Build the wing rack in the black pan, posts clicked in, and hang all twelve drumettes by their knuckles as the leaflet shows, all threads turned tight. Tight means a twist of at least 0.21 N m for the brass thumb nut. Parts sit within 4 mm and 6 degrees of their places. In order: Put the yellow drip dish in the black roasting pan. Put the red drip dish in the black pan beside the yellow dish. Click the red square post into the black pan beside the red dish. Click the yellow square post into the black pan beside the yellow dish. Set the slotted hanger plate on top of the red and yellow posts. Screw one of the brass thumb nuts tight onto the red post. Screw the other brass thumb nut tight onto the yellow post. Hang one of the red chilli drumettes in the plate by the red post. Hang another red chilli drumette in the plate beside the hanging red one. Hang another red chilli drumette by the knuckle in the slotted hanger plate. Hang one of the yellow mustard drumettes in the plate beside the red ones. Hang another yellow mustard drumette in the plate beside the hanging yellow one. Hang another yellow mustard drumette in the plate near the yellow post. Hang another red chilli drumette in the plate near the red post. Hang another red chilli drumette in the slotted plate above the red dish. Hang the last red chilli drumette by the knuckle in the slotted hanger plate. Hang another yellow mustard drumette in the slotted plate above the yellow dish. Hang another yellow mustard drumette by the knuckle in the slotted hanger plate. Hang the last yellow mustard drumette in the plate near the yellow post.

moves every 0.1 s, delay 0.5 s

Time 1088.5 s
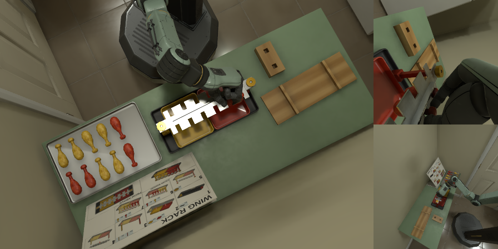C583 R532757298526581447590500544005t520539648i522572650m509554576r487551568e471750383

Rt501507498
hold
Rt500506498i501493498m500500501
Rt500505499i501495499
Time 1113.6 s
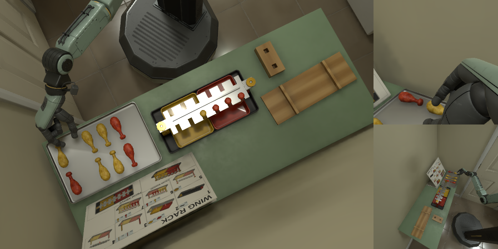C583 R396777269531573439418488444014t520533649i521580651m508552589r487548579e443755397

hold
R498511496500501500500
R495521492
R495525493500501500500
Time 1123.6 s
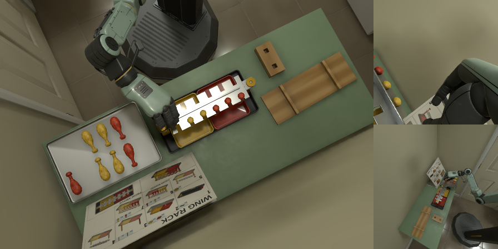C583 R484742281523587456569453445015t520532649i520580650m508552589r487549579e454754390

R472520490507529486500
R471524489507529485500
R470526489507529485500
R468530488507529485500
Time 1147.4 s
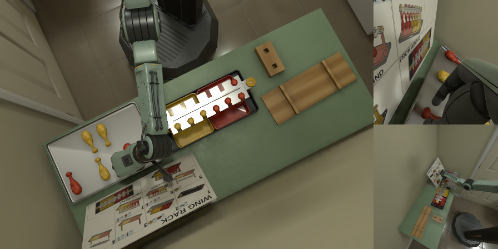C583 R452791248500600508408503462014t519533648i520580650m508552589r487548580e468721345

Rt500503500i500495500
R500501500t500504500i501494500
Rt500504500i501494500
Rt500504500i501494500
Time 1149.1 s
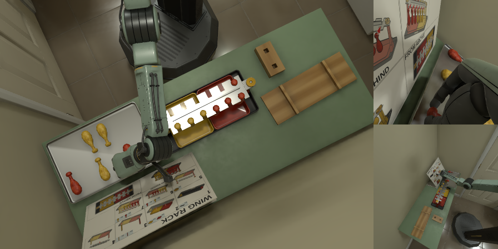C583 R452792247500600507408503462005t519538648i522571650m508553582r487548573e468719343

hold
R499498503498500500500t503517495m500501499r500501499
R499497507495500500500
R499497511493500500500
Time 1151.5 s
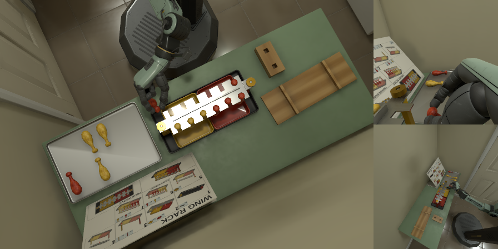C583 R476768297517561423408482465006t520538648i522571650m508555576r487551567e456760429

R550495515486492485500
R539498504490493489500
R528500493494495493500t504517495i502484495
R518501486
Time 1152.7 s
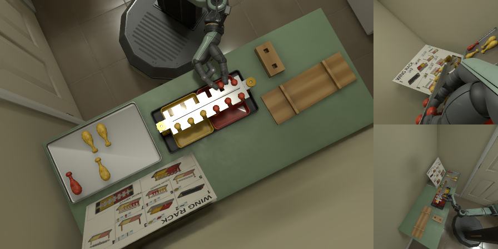C583 R525759311547508412412500453006t521538648i522572650m508554576r487551567e456760427

R500501499t500503499i500497499
Rt500499500i500501500
hold
Rt500499500
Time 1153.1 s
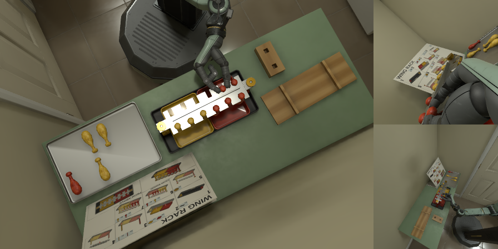C583 R526759309547509412412500453006t521538648i522572650m508554576r487551567e457760425

R499499501i500501500
R497491506t501497500i500503500
R493482510t500496500i499505500m500499502r500499502
R486480507501500501500t499497500i499505500m500501505r500498506
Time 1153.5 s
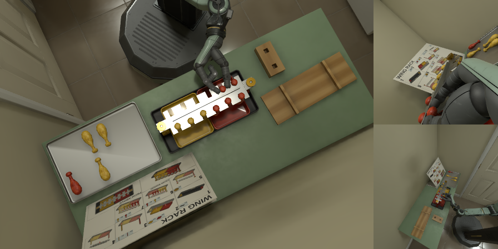C583 R526759309547509412412500453008t521537648i521573650m508554576r487551567e457760425

R477484500503501503500m500500506r500499506
R464489490506502506500m500499509r500499507
R453493481508502507500r500499506
R449495477509502508500m500500503r500499505
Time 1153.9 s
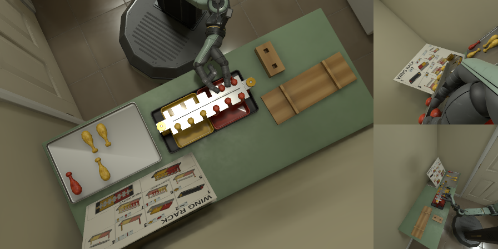C583 R525758310547509412412500453010t521536648i521575650m508554576r487551567e456760426

R449496477510503509500m500500503
R449497477510503509500
R450499476511503509500r500500501
R450501474512503509500m500500502
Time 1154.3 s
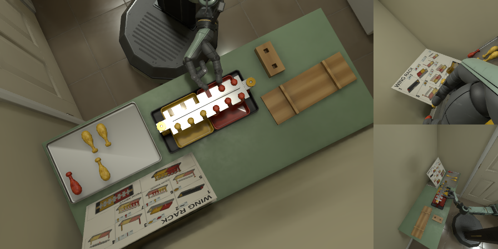C583 R515751310545516412411498454015t520533648i520580650m508554583r487550574e452759430

R450503472513503509500
R449505469515502510500
R448508467517502511500
R449512465518502511500
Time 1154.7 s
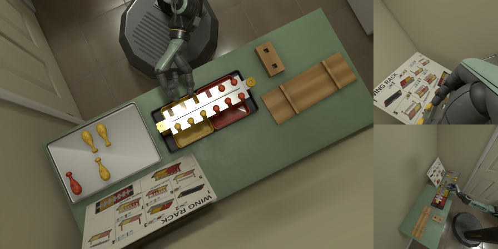C583 R493750300540534415411493455015t520533648i520580650m508553588r487549579e453759434

R450517463519502511500
R450519462520501510500
R450520463519501509500
R449520464518501508500
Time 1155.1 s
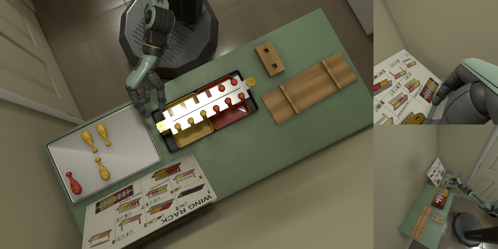C583 R470752288532555423411490456015t520533648i520580650m508553590r487549580e458760425

R448521466517500506500
R450520468515500505500
R453519470513500504500
R457518473512500503500
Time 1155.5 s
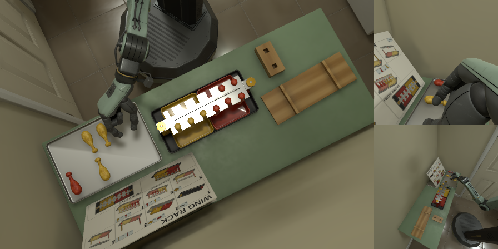C583 R448760273521578441412489453015t520533648i520580650m508553590r487549580e459757402

R460517476511500503500
R463516478509500502500
R465514479508500502500
R468513481507500502500
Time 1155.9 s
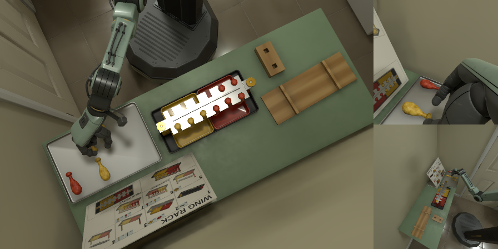C583 R426770259514592463414493450015t520533648i520580650m508553590r487549580e453749380

R473511484506500501500
R481508489505500501500
R488505493
hold
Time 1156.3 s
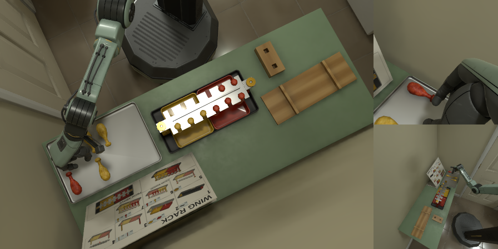C583 R408777249511597479414499448015t520533648i520580650m508553590r487549580e444738363

hold
hold
hold
R498506498
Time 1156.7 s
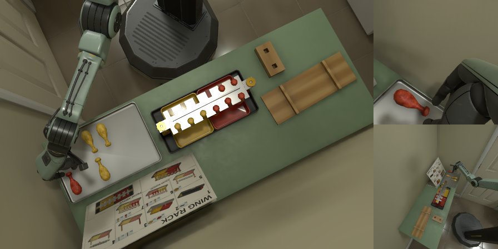C583 R396782243510599489415503448015t520533648i520580650m508553590r487549580e438726351

R496513497
R495518496
R495519496
R497517498
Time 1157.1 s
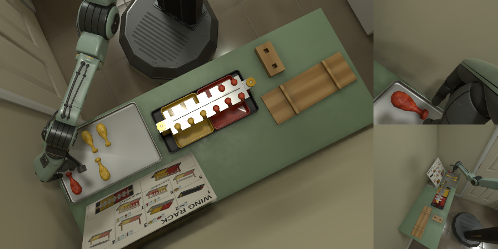C583 R395783242509599489415502448015t520533648i520580650m508553590r487549580e437725350

R499513499500500500500
R500507500
hold
hold
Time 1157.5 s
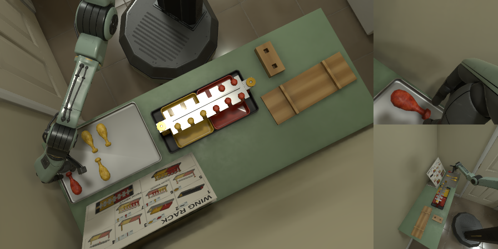C583 R394788241509599489415502448015t520533648i520580650m508553590r487549580e436722348

hold
Ri500497500
R500501500t500503501i501494500
Ri501494500
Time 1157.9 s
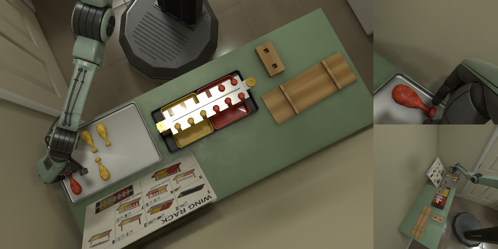C583 R393794240510599489415503448015t520533648i520580650m508553590r487549580e435719346

Rt500504500i501494500
Rt499506500i500494500
Rt500501500i500498500
Rt500508498i501492497m500500498r500500499
R500500500t501515495i502486494m500499496r500500496
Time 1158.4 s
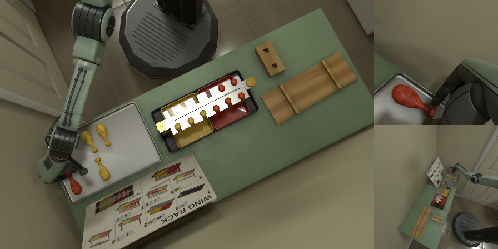C583 R393794240509599489415503448012t520534649i521576650m508553590r487549580e435719346

Rt502520494i503481493
R500498500t502519494m500500496r500500496
R500489500m500500496r500500497
R500479500m500500496r500500497
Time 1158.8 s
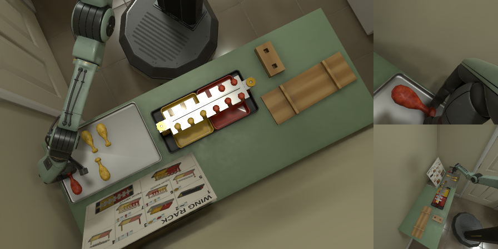C583 R393794240509599489415502448008t520536649i521573651m508553590r487549580e435719346

R500476500m500500496r500500497
R500479501m500500496r500501497
R500487500
R500495499m500500497r500501497
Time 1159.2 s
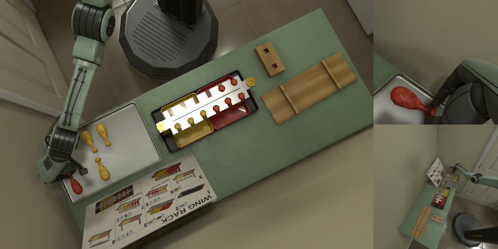C583 R393793240509599489415503448005t519538648i521571650m508553585r487549575e435719346

hold
Rm500501497r500501498
R501499501
R504496502499496501500r500502499
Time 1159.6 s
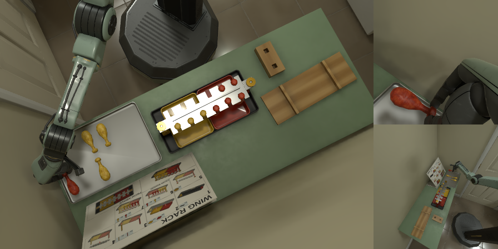C583 R393784240509599489415502448005t519538648i521571650m508553580r487549571e436722348

R509494503497491501500
R516491505494486501500
R520488507492481502500
R524486510491478502500
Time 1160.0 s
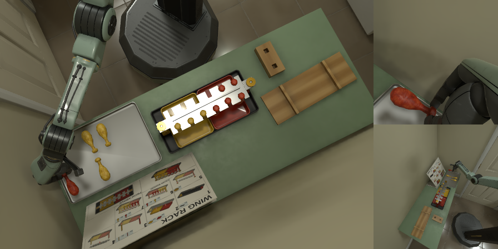C583 R393783240509599489415503448005t519538648i521571650m508553577r487550569e436721348

R529483513489474503500
R532482515488471504500
R533483518487471504500
R533483520487472504500
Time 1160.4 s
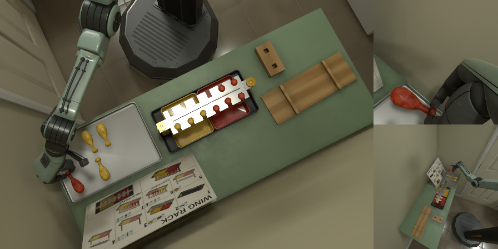C583 R398780241509598485424497435005t519538648i521571650m508554576r487552568e437728354

R533484523487472505500
R533484525486473505500
R533485528485473506500
R534485531485474507500
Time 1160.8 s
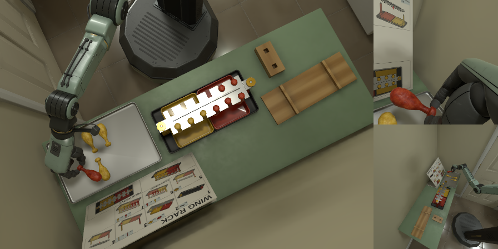C583 R411772247512596473456481412005t519538648i521571650m508554576r487552568e440741368

R536485535484474507500
R536486539483474508500
R537488542482474509500
R539490544480475510500t504518495
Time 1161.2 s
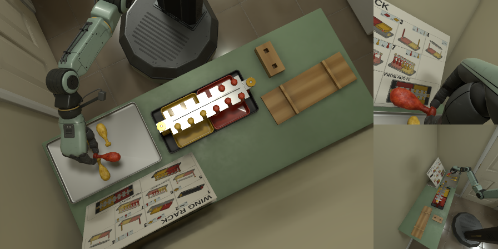C583 R426765257517590460496460409005t519538648i521571650m508554576r487552568e442749382

R542492544479476511500
R544494541479477512500
R545496538478478514500
R546499535476480515500
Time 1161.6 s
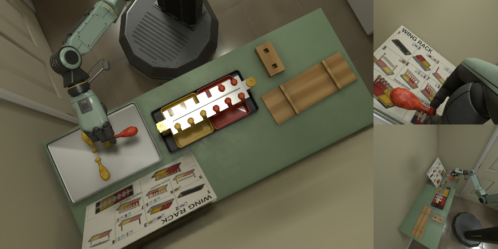C583 R442758272523581446536441428005t519538648i521571650m508554576r487552568e446755396

R546502531476481515500
R547504529476482515500
R547506526475483516500
R547508524474485517500
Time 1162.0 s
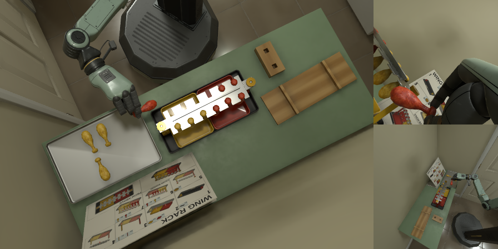C583 R460754290530566431567434466005t520538649i521571650m508554576r487552568e452759410

R547509522473486517500
R545509519474486516500
R543510516476488515500
R537510509480491512500
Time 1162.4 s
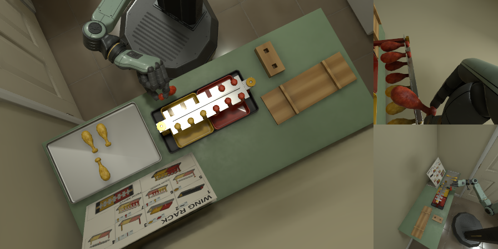C583 R481753303536545419585449510005t520538649i521571650m508554576r487552568e458760422

R528509500486493508500
R520507490493496505500
R514504484498498502500
R510502482
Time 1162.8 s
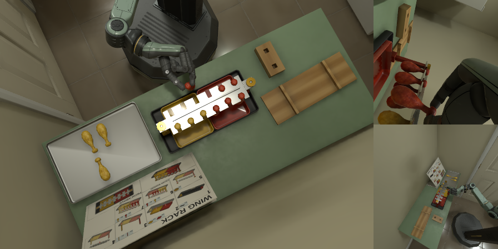C583 R501756312545521413589482541005t520538649i521571650m508554576r487552568e460760431

R508501483
R506500487500500500500
hold
hold
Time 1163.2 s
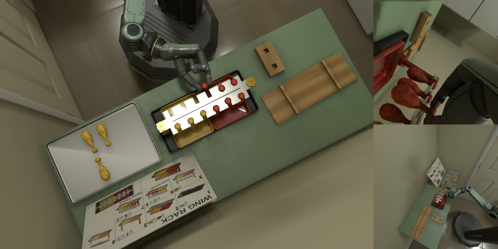C583 R513758311550511414587500550005t520538649i521571650m508554576r487552568e459760430

hold
R500500500
Rt501510497i502490497
R500501500t500501500i500499500
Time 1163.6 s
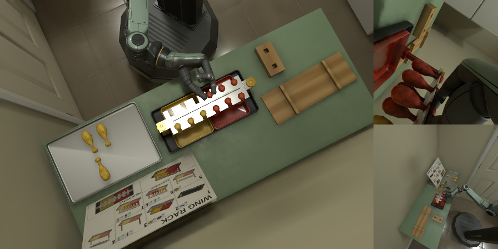C583 R516759305550510414586500550005t520538649i521571650m508554576r487552568e459760423

R500501500t500499500i500501500
hold
Rt500500499i500500499
Rt500499500i500500499
R499496502t500497500i499503500
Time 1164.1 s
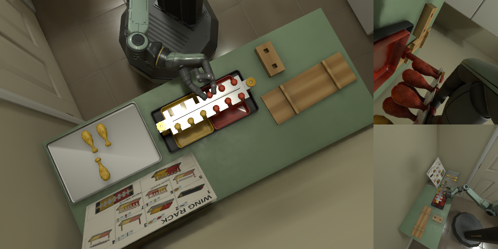C583 R516759305550511414586500550005t520538649i521572650m508554576r487552568e459760423

R496489506
R494483509t500499500i499503500m500499503r500498503
R494482510i500502500m500500505r500499506
R496486508m500497507r500499506
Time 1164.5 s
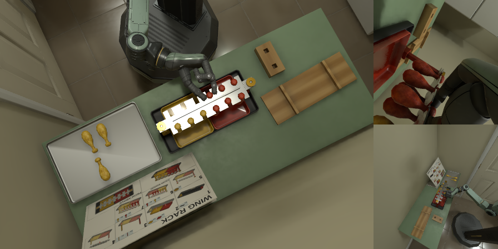C583 R516759305550511414586500550009t520536649i521574650m508554576r487552568e459760423

Rm499499508r500499507
Rm499501505r500498505
Rm500502504r500498504
Rm500500503r500499502
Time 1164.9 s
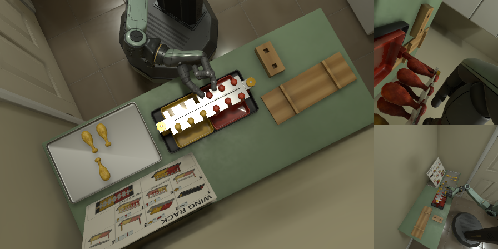C583 R515755307550511414586500550012t520533649i521576650m508553576r487552568e459760424

Rm500500503r500500502
R497499500502501499500t499499500i499502500m500500502
R491498498507503497500
R483497496513505494500m500500501
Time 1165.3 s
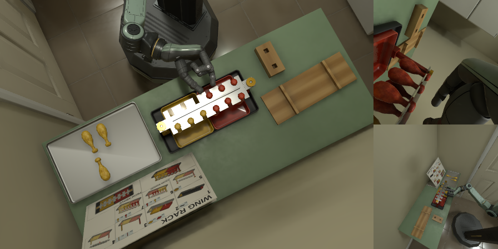C583 R513751309550511414586500550012t520534649i521578650m508552585r487549577e459760425

R474497494519508491500t500499500
R468497492523511489500
R464497489525513487500
R463499487525515487500
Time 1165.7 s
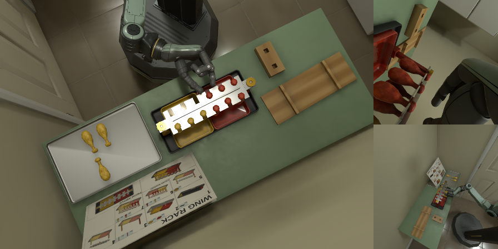C583 R513751309550511414587499550013t520534649i521578650m508552589r487549580e459760426

R463502486525516487500
R463503485525517488500
R462505483525518488500
R462508481524520488500
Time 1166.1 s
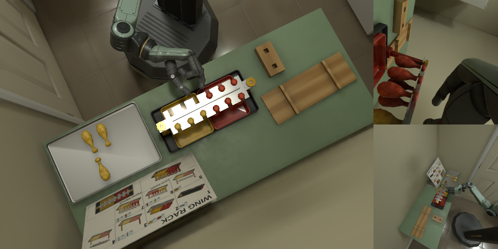C583 R502751306542529414590476536014t519533649i520580650m508552590r487549580e459760425

R462510480523521489500
R462512478523522490500
R462515476522523492500
R464517475520524493500
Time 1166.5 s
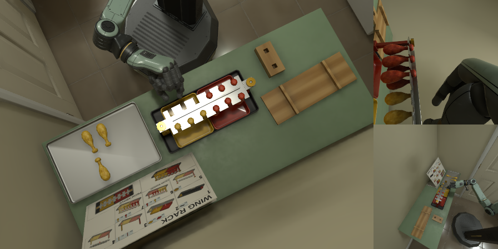C583 R485752300531554422587451501014t519533649i520580650m508552590r487549580e458760421

R465519475519526494500
R468519477518526496500
R472517479517527497500
R475516481516527499500
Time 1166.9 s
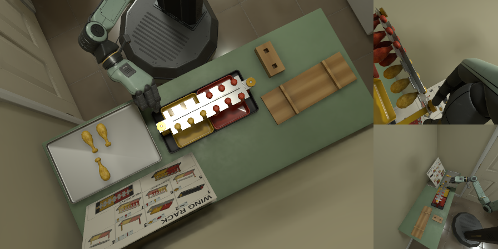C583 R468757292521576438571444456014t519533649i520580650m508552590r487549580e455759414

R478514483514527501500
R481513486513528502500
R483513488513529502500
R485512489513530503500
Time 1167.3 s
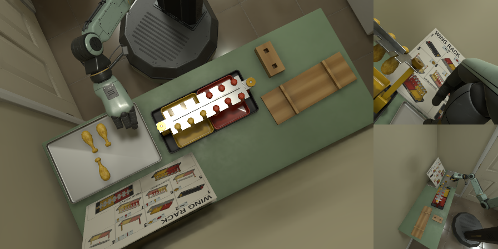C583 R452766282510590458542457420014t519533649i520580650m508552590r487549580e453758405

R487511490513530505500
R488511491513530506500
R490510492513530507500
R491508494512529507500
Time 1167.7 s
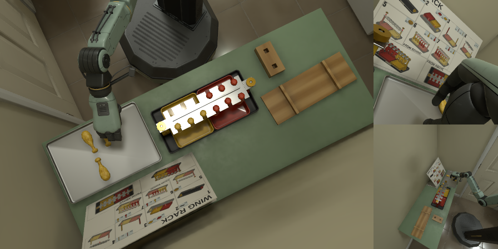C583 R441773276498597478503478403014t519533649i520580650m508552590r487549580e453756396

R493507496511528507500
R494507497511526508500
R495505497510523507500
R496504498508520506500
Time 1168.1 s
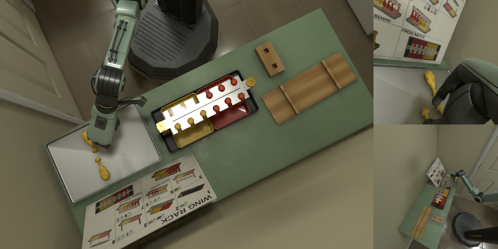C583 R434778273489599500460496409014t519533649i520580650m508552590r487549580e455751383

R498503499507516506500
R498502500505511504500
R499501500502506502500
R500501501501502501500
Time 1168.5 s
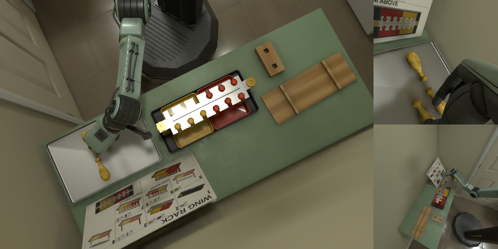C583 R430782272484596523425504434014t519533649i520580650m508552590r487549580e459741366

hold
hold
R500506494
R500512489
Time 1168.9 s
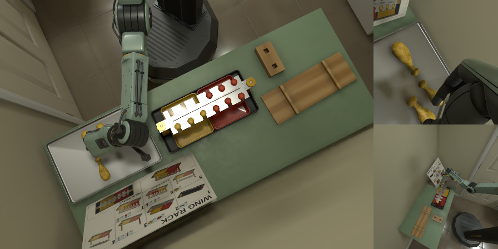C583 R428783271484592537411503455014t519533649i520580650m508552590r487549580e460731353

R500515486
R500517485
R500517490
R500514496499499499500
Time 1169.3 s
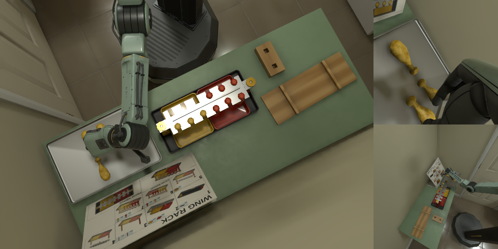C583 R428783272484591538410502457014t519533649i520580650m508552590r487549580e461730353

R500508499
hold
hold
R500501500t500502500i500498500
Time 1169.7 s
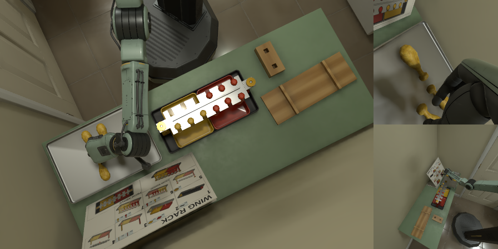C583 R428790266484591538410503457014t519533649i520580650m508552590r487549580e461723346

Rt500505500i501495500
hold
Rt500504500i501495500
Rt500504500i500495500
